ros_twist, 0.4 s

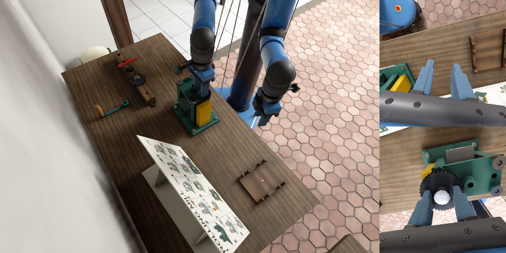R 443 249 210, 0 1 -100, -2 -100 -1, 38. L 334 470 191, 0 0 -100, 42 91 0, 33. Base. Camera 796 718 880, -28 -45 -85, -83 55 -1

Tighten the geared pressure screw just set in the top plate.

right_twist: {linear: {x: 0.000, y: 0.000, z: -0.002}, angular: {x: -0.01, y: 0.00, z: 0.85}}
right_gripper: {position: 0.000}
left_twist: {linear: {x: 0.000, y: 0.000, z: 0.000}, angular: {x: 0.00, y: 0.00, z: 0.00}}
left_gripper: {position: 0.032}
cmd_vel: {linear: {x: 0.000, y: 0.000}, angular: {z: 0.000}}
